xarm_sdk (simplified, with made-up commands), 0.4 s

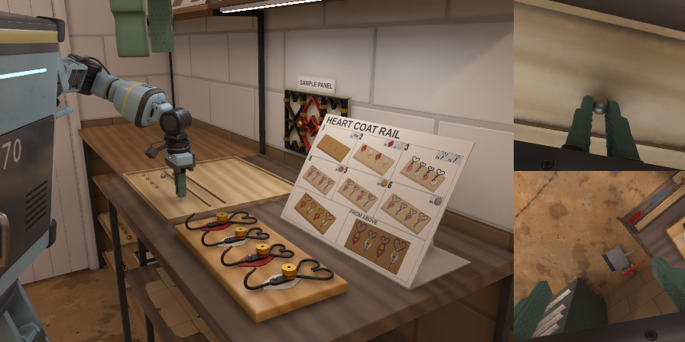R 379 -335 458, 0 0 -100, 0 100 0, 110. L 267 511 34, 0 0 -100, -45 90 0, 15. Base. Camera 454 -714 457, 3 96 -29, 100 -4 -2
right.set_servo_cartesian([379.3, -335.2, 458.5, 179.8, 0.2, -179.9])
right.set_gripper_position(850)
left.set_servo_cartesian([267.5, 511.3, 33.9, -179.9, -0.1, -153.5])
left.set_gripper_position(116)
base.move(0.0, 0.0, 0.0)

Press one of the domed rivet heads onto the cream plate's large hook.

right.set_servo_cartesian([379.8, -335.6, 458.0, 179.8, 0.2, -179.9])
left.set_servo_cartesian([306.7, 428.8, 50.8, -179.9, -0.2, -153.6])
left.set_gripper_position(57)
base.move(0.0, 0.1, 0.0)
